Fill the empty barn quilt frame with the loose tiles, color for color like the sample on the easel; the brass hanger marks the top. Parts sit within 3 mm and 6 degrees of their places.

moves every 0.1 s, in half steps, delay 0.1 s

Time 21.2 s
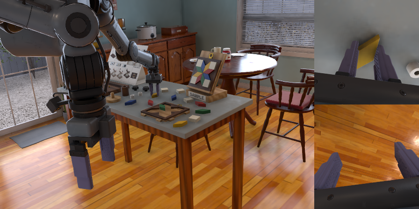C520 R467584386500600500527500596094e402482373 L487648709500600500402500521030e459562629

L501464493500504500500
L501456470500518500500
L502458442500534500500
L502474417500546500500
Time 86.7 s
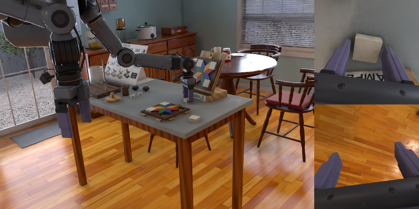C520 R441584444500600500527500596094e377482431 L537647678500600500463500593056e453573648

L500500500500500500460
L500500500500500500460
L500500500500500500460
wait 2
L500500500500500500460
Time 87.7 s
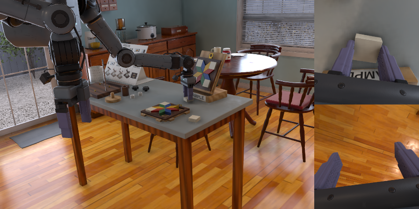C520 R441584444500600500527500596094e377482431 L537645678501600500462500593043e453573648

L480456447500486500500
L470472425499480503500
L463486413499476503500
L462496407500474500500
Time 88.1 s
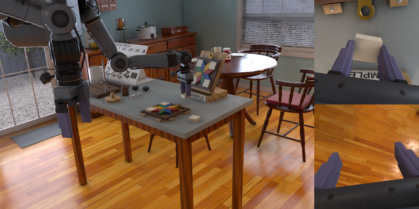C520 R441584444500600500527500596094e377482431 L533637668500600500453500588043e445578643

L462502407500474500500
L465504412498474501500
L468504422498478501500
L477512442500484500500
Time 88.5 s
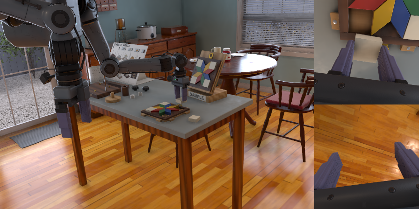C520 R441584444500600500527500596094e377482431 L524637646500600500435500576043e435582636

L487516464500490500500
L495510482
L497504495
L498502501500500500500
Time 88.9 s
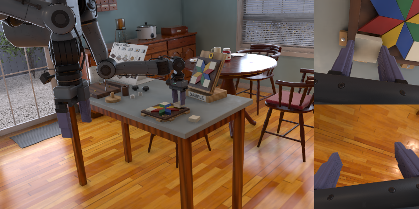C520 R441584444500600500527500596094e377482431 L521639639500600500430500572043e431583634

hold
hold
L502510499
L502518499
L497516499
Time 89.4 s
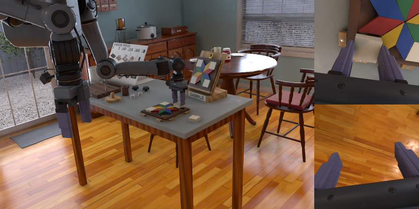C520 R441584445500600500527500596094e377482431 L521640639500600500430500572043e431583634

L496510500
L497508499
L500508500
L503506501
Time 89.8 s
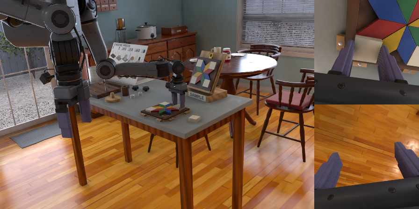C520 R441584444500600500527500596094e376482431 L520643638500600500430500572043e430583634

hold
L500502500
hold
hold
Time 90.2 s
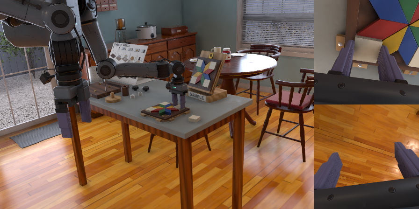C520 R441584444500600500527500596094e376482431 L521644639500600500430500572043e431583633

hold
L500500500500498500510
L500500500500498500507
hold
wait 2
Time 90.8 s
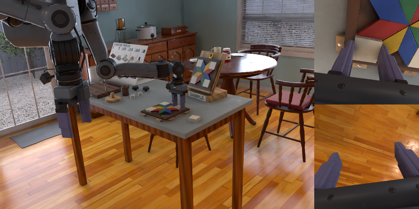C520 R441584444500600500527500596094e376482431 L521644639500600500430500571046e431583633

hold
L503492496
L504478491
L515476473500496500506
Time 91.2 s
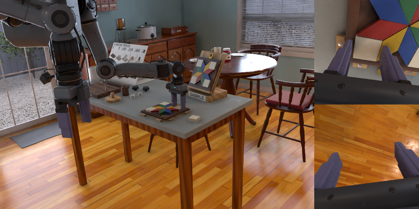C520 R441584444500600500527500596094e377482431 L521644638500600500430500571050e431583633

L529486445500490500500
L541492422500486500500
L547496412500484500500
L548500414500484500500
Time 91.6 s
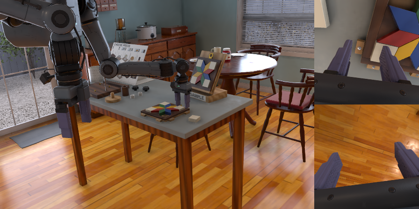C520 R441584444500600500527500596094e377482431 L527640627500600500425500567050e437582631

L544502418500486500500
L536504429499488498500
L526506449499492498500
L515506469498494501500
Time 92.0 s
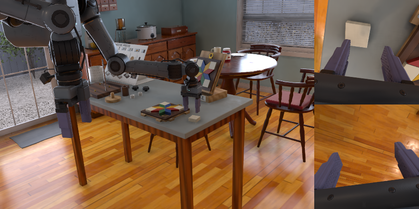C520 R441584444500600500527500596094e377482431 L536640610500600500418500558056e448576623

L507504487
hold
hold
hold
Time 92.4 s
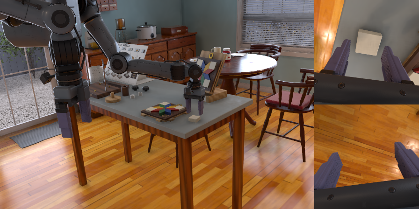C520 R441584444500600500527500596094e377482431 L538641605500600500417500556056e451574621

L498512501
L497526502500502500500
L496528500
L497524499
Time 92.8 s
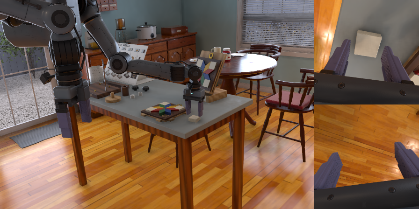C520 R441584444500600500527500596094e377482431 L538644606500600500417500556056e451574620

L500514500
hold
hold
L500500500500500500460
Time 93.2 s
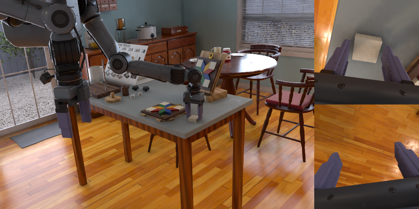C520 R441584444500600500527500596094e376482431 L538647606500600500417500556056e451574620

L500500500500500500460
L500500500500500500460
L500500500500500500460
L500500500500500500460
L500500500500500500490
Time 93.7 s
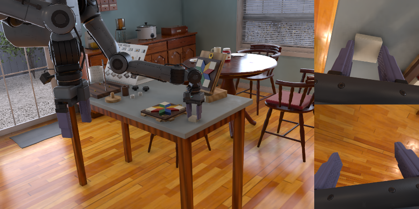C520 R441584444500600500527500596094e377482431 L538647606500600500417500556043e451574620

L500498500500500500490
L500484500500500500490
L497466502
L478456510500504500500
L455456518500506500500
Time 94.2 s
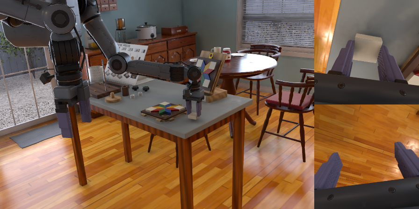C520 R441584444500600500527500596094e376482431 L538643606500600500417500556043e450575621

L432470526500510500500
L418486530501514502500
L411496533501514502500
L411500533500514500500
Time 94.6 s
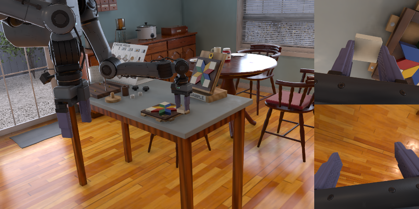C520 R441584444500600500527500596094e376482431 L522636612500600500423500564043e436582629

L415504531500512500500
L424508528501512502500
L448512522501508502500
L468516513500504500500
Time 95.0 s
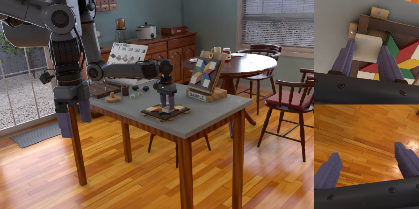C520 R441584445500600500527500596094e376482431 L504637618501600500429500570043e418585636

L485510506500502500500
hold
L502500499
hold
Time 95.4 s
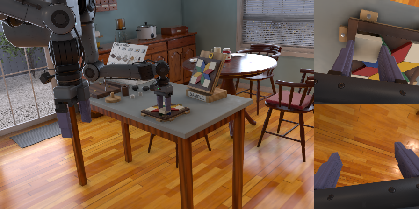C520 R441584444500600500527500596094e376482431 L501639619501600500430500571043e413585636

hold
hold
L501510502
L501520502
L501516502
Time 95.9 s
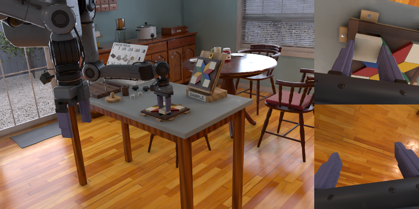C520 R441584445500600500527500596094e377482431 L501640619500600500430500571043e413585636

L502510503
L502508503
L500506500
L500506500
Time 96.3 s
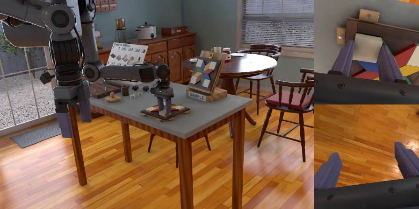C520 R441584444500600500527500596094e377482431 L501643620500600500430500571043e413585634

L499506498
hold
hold
hold
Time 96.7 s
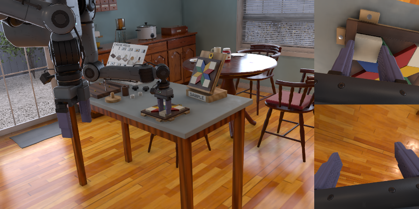C520 R441584445500600500527500596094e377482431 L501643620501600500430500571043e413585634

L498506501
hold
hold
L503504501
L502504499
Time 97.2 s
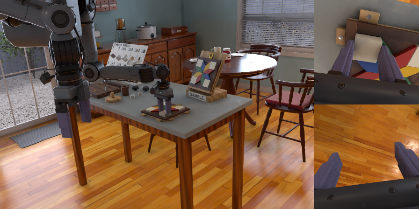C520 R441584444500600500527500596094e376482431 L501644620501600500430501571043e413585634

hold
L499500498
hold
L500500500
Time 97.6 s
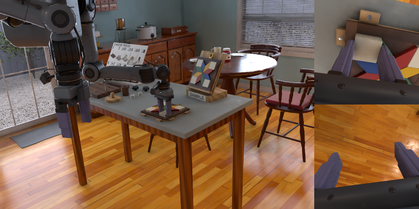C520 R441584444500600500527500596094e376482431 L501644620500600500430500571043e413586634

hold
L500500500500500500510
L500500500500500500507
hold
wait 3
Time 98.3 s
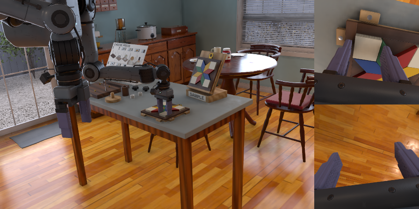C520 R441584444500600500527500596094e376482431 L501644620500600500430500571052e413585634

L500498500
L498482501
L496462500502500499540
L487444498509500491540
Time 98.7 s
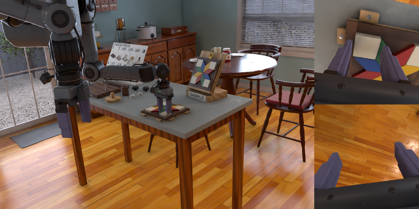C520 R441584444500600500527500596094e376482431 L501641620501600500430500571050e413585635

L474436494516500484540
L463438491521500479540
L459442488523502476527
L458448487521500477500e554448630
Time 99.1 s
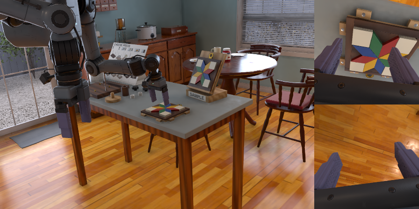C520 R441584444500600500527500596094e376482431 L496629618512599511430500571082e412583654

L460454490519500480500
L471464493515500485500
L480474497512500489500
L489486497
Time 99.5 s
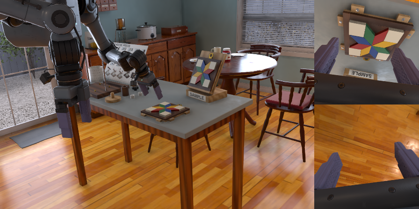C520 R441584445500600500527500596094e376482431 L488618616528592527430500571094e426571678

hold
hold
L500500500500500500500
hold
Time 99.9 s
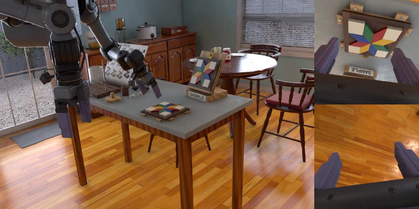C520 R441584444500600500527500596094e377482431 L487617616529591528430500572094e430569680

hold
hold
hold
hold
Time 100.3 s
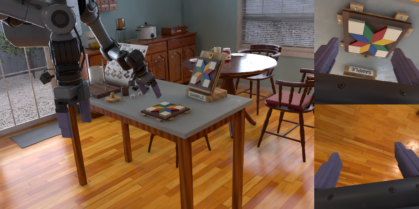C520 R441584444500600500527500596094e377482431 L487617616529591528430500572094e430569680

hold
hold
hold
hold
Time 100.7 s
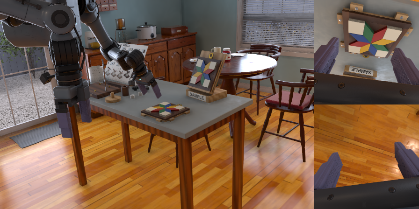C520 R441584444500600500527500596094e377482431 L487617616529591528430500572094e430569680

done
